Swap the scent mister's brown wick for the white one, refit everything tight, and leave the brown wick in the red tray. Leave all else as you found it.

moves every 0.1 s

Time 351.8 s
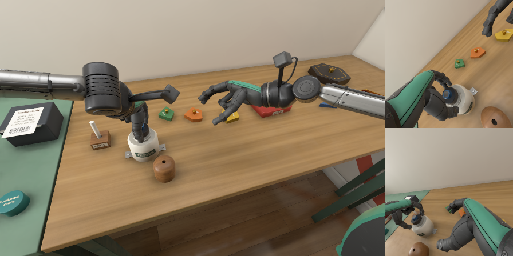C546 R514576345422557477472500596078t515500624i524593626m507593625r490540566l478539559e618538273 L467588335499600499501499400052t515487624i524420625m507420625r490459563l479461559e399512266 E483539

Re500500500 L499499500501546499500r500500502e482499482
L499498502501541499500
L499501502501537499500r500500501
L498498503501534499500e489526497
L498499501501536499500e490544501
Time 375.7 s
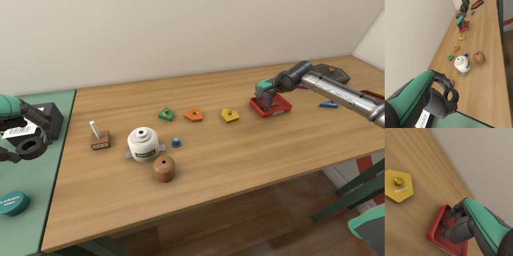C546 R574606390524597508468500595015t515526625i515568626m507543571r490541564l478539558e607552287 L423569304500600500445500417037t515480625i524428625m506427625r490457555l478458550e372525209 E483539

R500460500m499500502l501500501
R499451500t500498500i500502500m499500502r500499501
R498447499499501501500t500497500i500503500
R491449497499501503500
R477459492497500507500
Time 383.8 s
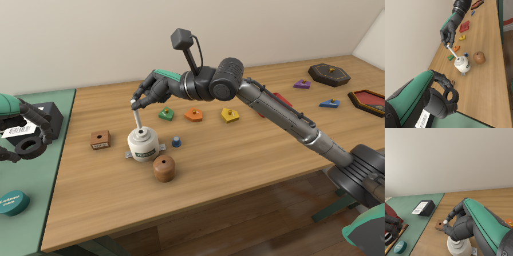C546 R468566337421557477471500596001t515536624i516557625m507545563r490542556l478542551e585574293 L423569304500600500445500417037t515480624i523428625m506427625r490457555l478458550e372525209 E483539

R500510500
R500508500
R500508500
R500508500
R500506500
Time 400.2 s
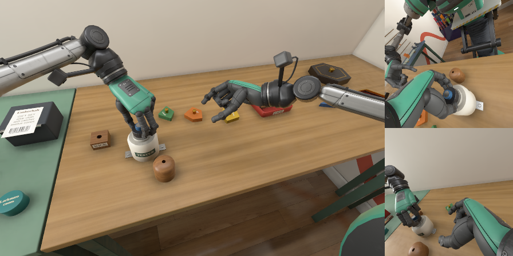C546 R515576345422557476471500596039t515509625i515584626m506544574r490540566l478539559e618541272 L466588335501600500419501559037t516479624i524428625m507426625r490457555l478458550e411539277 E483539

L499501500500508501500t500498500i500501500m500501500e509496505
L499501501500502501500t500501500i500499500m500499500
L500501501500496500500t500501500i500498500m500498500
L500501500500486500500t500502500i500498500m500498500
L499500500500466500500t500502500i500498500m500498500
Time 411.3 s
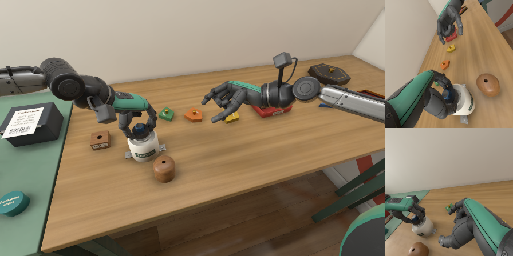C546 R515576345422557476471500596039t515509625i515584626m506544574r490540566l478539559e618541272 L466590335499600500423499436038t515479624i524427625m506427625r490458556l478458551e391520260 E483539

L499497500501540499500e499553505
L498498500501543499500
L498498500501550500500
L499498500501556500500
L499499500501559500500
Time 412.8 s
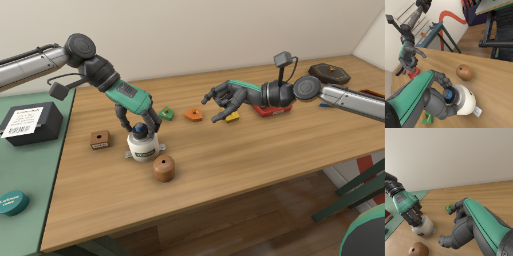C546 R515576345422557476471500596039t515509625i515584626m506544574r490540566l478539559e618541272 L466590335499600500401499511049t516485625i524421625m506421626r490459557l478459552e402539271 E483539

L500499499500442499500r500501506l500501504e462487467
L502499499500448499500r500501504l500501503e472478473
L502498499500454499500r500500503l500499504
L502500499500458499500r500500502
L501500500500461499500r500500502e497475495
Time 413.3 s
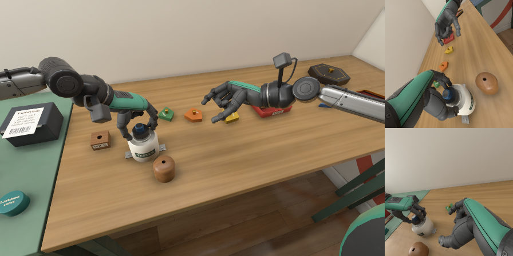C546 R514576345422557476471500596039t515509625i515584626m506544574r490540566l478539559e618542272 L466590335499600500428500430052t515487625i524420625m506420626r490460563l478460557e389529260 E483539

L501500500499462499500r500500502l500500501
L501500499499460499500r500500502e507483505
L501499500499456500500r500500502l500501501
L501499501499453500500
L500501501499448500500e526499525
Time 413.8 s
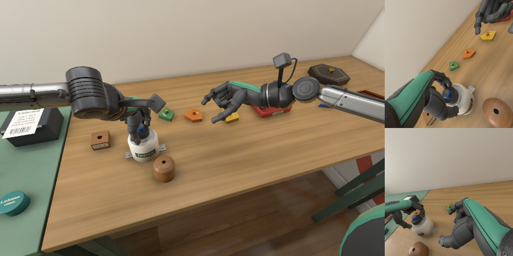C546 R514576345422557476471500596039t515509625i515584626m506544574r490540566l478539559e618542272 L466590335501600500499500400052t515487625i524420625m506419626r490460566l478460559e393522264 E483539

L499501502499443501500l501500501
L499500502498440501500e541501532
L500500501498440501500
L500500500498440501500l500501500e546509527
L500500499498440501500
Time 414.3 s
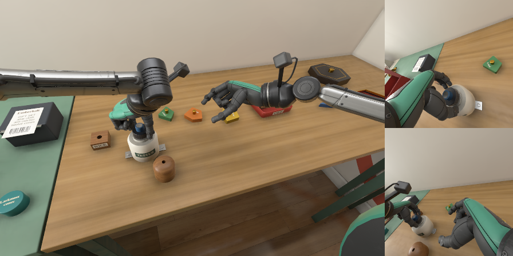C546 R514576345422557476471500596039t515509625i515584626m506544574r490540566l478539559e618542272 L465590336501600501588500452052t515487625i524420625m506419626r490460566l479461559e413524278 E483539

L500500499498440501500e545505518
L500502498497441500500t500498500i500502500m500503500e545494514
L501499499499456500500t500493500i500507500m500508499e535490509
L501499499499476500500t500488500i500512500m500513500
L500499499499490500500t500499500i500501500m500501500e508497501
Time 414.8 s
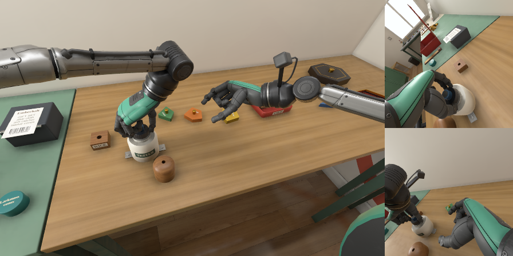C546 R514576345422557476471500596039t515509625i515584626m506544574r490540566l478539559e618541272 L465589335500600500597500525039t515481625i524428626m506427626r490460566l479461559e431523284 E483539

Lt500496499i499500500m500502499r500500499
Lt501490498i499502499m500504498r500500497l501499498e503495500
L500500500500500500500t501486497i499506499m500507498
Lr500500497l501500497
Lt501486498i500507499m500508498r500500497l500500498
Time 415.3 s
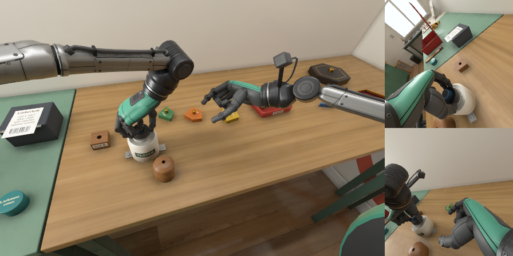C546 R514576345422557476471500596039t515509625i515584626m506544574r490540566l478539559e618541272 L466590335500600500596500527038t515480624i523427625m506427625r490460562l479461556e433522284 E483539

Lt501485497m500509498r500500497l500500498
L500500500500503500500t501481496i499509498m500511497r500500497l500500498
L500500500500508500500t501480495r500500497l500499498
L500500500501526500500l500499498
L500500500501546499500r500499498l500499498e475482491
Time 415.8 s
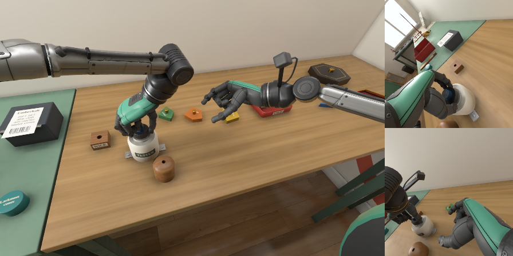C546 R514576345422557476471500596039t515509625i515584626m506544574r490540566l478539559e618541272 L466590335500600500600500500037t515479624i524428625m506427625r490460558l479460553e430520283 E483539

L500499499501557499500
L501499499501559500500e463482483
L501499499501559500500r499499499l500499499e460484479
L501499499501559499500
L501499498501560499500e456495472
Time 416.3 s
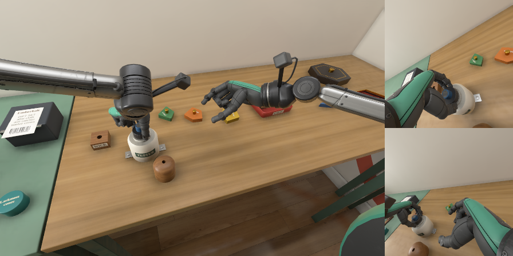C546 R515576345422557476471500596039t515509625i515584626m506544574r490540566l478539559e618542272 L466590335500600499547500412037t516479624i524428625m506427625r490459557l478458552e410512274 E483539

L501499498502559499500t501481496r500498499
L501498498502554499500e466501473
L501498498501548499500
L501499498501544499500e487496485
L501498499501539499500
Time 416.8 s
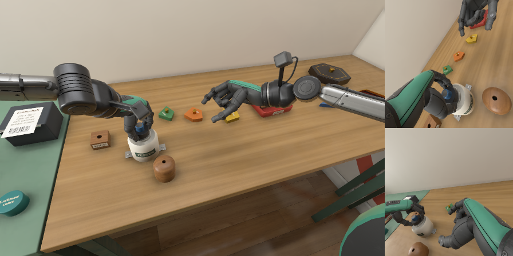C547 R515576345422557476471500596039t515509625i515584626m506544574r490540566l478539559e618541272 L466590334499600500458500409037t515478624i524427625m506426626r490457556l478458551e395510262 E483539

L501498500501534499500
L501497500501532499500e489526498
L500497500501534499500e488544500
L499498500501538500500e493554503
L499498500501540500500e503554508
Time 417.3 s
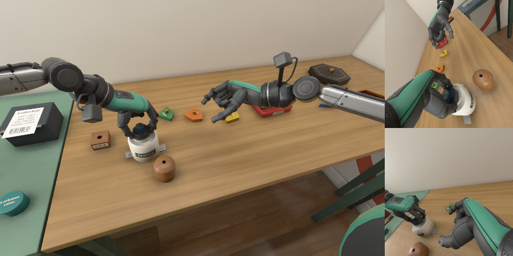C546 R515576345422557476471500596039t515509625i515584626m506544574r490540566l478539559e618542272 L466591335499600500412499453037t515479624i524428625m506427626r490457556l478458551e391527261 E483539

L499498500501546500500
L499499500501553500500
L499499500501558500500
L499499500501560500500
L499499500501548500500
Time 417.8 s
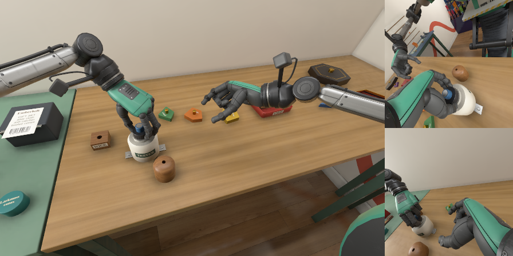C546 R514576345422557476471500596039t515509625i515584626m506544574r490540566l478539559e618542272 L466591335500600500408500539037t516479624i524428625m506426626r490457556l478458551e406540274 E483539

L499498499500528500500t501483496
L499498499500512500500t500492498i499504499m500505498
L499499499500504501500t499500500i500499500m500499500
L499499499500499501500t500501500
L500498499500494500500t500501500i500499500m500499500
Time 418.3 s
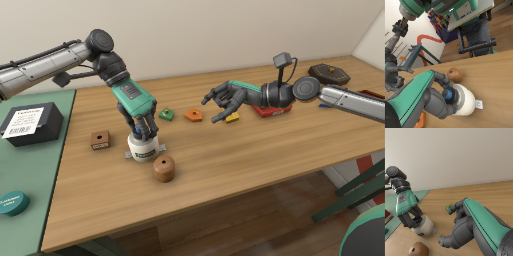C546 R514576345422557476471500596039t515509625i515584626m506544574r490540566l478539559e618542272 L466590335500600500421500561040t515481624i524426625m506425626r490457556l478458551e414540278 E483539

L500499500500478500500t500502500i500498500m500498500e478498489
L499500500500458500500t500503500i500496500m500497500
L499499499499445500500t500506500i500494500m500495500r500500503l500500502e453497468
L500499499499440499500t500505500r500501504l501502505
L501499499500444499500t500503500r500504505l500501503e466483470
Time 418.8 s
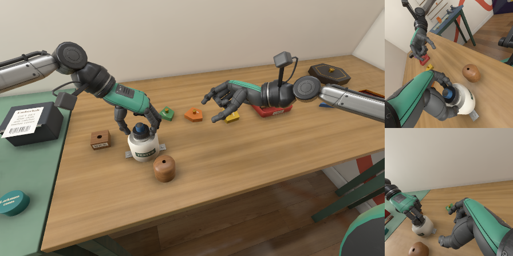C546 R515576345422557476471500596039t515509625i515584626m506544574r490540566l478539559e618541272 L466590335499600499400499491051t515486624i524420625m506420626r490458559l478459554e396538267 E483539

L502499499500451499500r500502505l501502505
L502499499500456499500m500500499r500500504e486474485
L501500499500459499500r500499503
L501499500500461499500r500500502l500500502e500474497
L501499500499462499500r500500502
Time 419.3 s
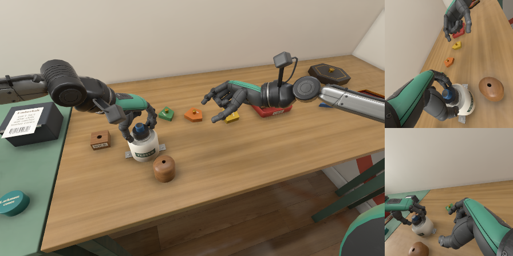C546 R514576345422557476471500596039t515509625i515584626m506544574r490540566l478539559e618542272 L466591335500600500443500418053t515487624i524420625m506420625r490460565l479461559e389526260 E483539

L501499500499459500500
L501501500499455500500r500500501
L500500502499451500500e521496521
L500500501499446500500
L500500501499442501500e537499531
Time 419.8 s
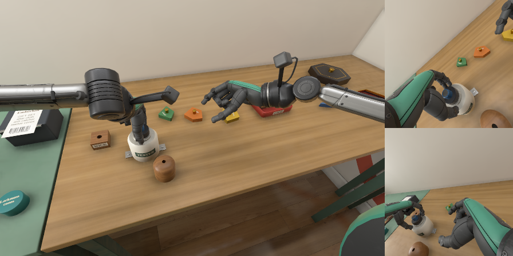C546 R515576345422557476471500596039t515509625i515584626m506544574r490540566l478539559e618541272 L466590335501600500517500402053t515487624i524420625m506420625r490460566l478461560e397522267 E483539

L500500501498440501500
L500500501498439501500e547506530
L500500500498439501500
L500500500498440501500e546508521
L500501498497440500500e545499516
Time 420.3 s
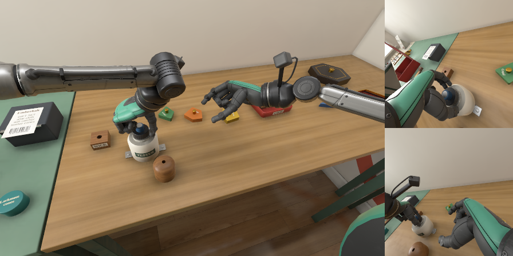C546 R515576345422557476471500596039t515509625i515584626m506544574r490540566l478539559e618541272 L466590336501600500598500481053t515487624i524420625m506420625r490460566l478461560e420526281 E483539

L500500498498446500500t500496500i500504500m500504500e541490511
L500499499499464501500t500490500i500510500m500509500
L500499500499483501500t500488500i500512500m500512500
L500500499499494500500t500498500i500501500m500501500
Lt500494499i499500500m500500499r500500498l500500499
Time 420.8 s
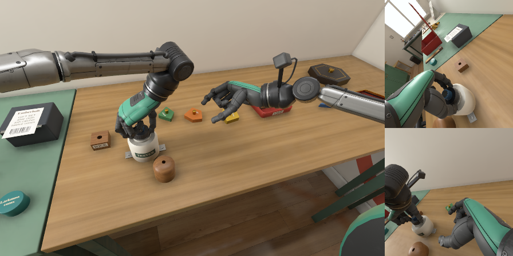C546 R514576345422557476471500596039t515509625i515584626m506544574r490540566l478539559e618542272 L466590335500600500596500526040t515482625i524427625m506426625r490460566l478461560e432525284 E483539

L500500500500504500500t501486497i499503499m500504498r500500497l501500497
L500500500501514500500t502481496i499507499m500507498r500500497e494491498
L499499500501534499500t501483496i499507498r500500497l501499497
L499499499501550499500t501480496i499510498m500510498r500500497
L500499499501558500500r500500497l500500498e465479485
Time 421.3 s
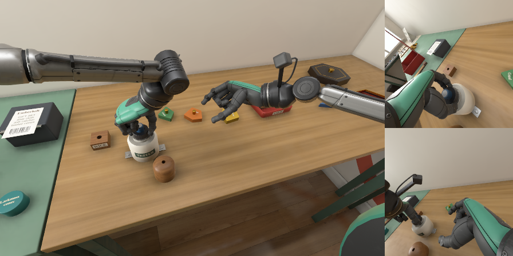C546 R514576345422557476471500596039t515509625i515584626m506544574r490540566l478539559e618542272 L466590336500600500596500472037t516480624i523428625m506428625r490460561l479460556e425520282 E483539

L500499499501559500500r500500497l500500498
L501499499501559500500l500500498e459486478
L501499499501559499500t499480495r500499497l500499498
L501499499501559499500e456497471
L501499498501558499500
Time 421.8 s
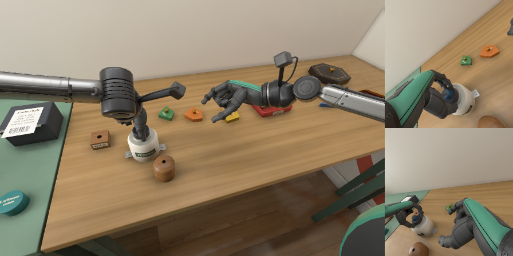C546 R515576345422557476471500596039t515509625i515584626m506544574r490540566l478539559e618541272 L466590335499600499521499402036t516479624i523428625m506427625r490459557l478459553e404514270 E483539

L501499498502554499500r499499499l500499498e467502473
L501499498501549498500e478496479
L501499498501544499500
L501498499501538499500r500499499
L500498499501535498500
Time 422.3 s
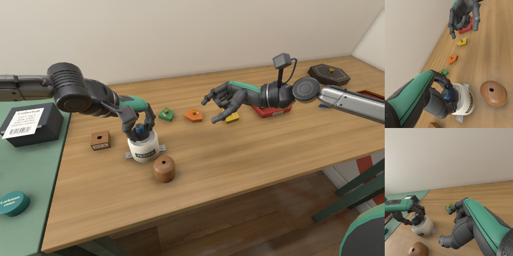C546 R514577345422557476471500596039t515509625i515584626m506544574r490540566l478539559e618542272 L466591335499600500443499418036t515478624i523427625m506427625r490458556l478458551e393514261 E483539

L500498500501535499500e490530498
L500498500501537499500e492545501
L499498500501539500500e499549506
L499498500501540500500
L499498500501543500500
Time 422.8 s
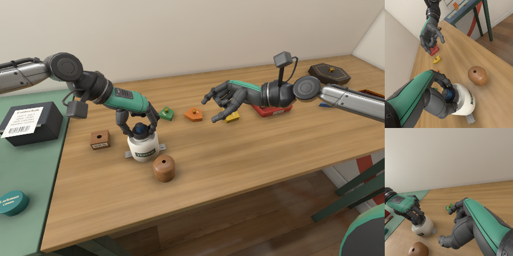C547 R515576345422557476471500596039t515509625i515584626m506544574r490540566l478539559e618541272 L466591334500600500404500474037t516479624i523427625m506427625r490457556l478458551e392533263 E483539

L500498500501545500500
L500498499501544500500
L500499499500540500500t494481496i500511498e531503523
L499499499500536500500t491481495
L499499498500532501500t489482495
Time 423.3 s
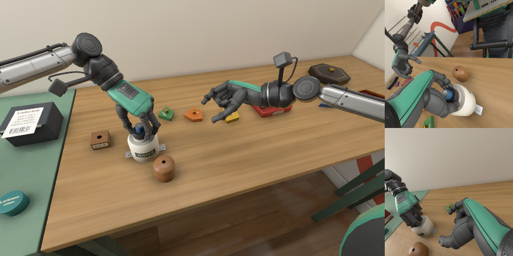C546 R515576345422557476471500596039t515509625i515584626m506544574r490540566l478539559e618541272 L466591334501600499408501539035t522478624i524428625m505428625r490457556l478458551e406538274 E483539

L499500500501528501500
L500500502501524501500
L500500502501520501500t487483495i499507498m501510496
L500500501501515501500
hold
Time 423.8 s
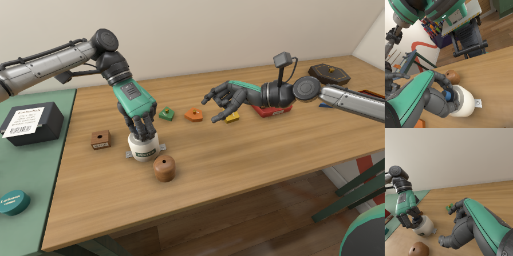C546 R515576345422557476471500596039t515509625i515584626m506544574r490540566l478539559e618542272 L466590334501600499430501572032t523476624i523431625m505428625r490457556l478458551e417539280 E483539

L502500503501503501500
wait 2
Ri500501500
Rt500496500i502506500m500500508
Rt500489501i505511501m499509530
Rt500482499i506518499m499537546 Lt485484495i500505499m501511497
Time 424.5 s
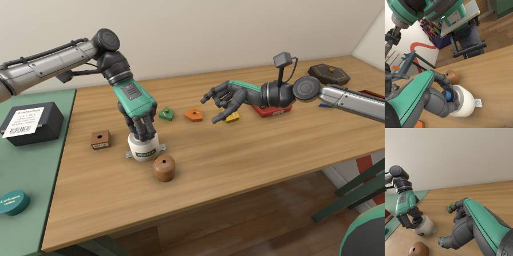C546 R515576345422558476471500596043t515507625i516588626m506543580r490540566l478539559e618542272 L466590334500600499431501572032t523476624i523431625m505428625r490457556l478458551e417539280 E483539

Rt501483498i506512499m501559539
Ri504509498m501544520
Rm501525502
Rm500511499
hold
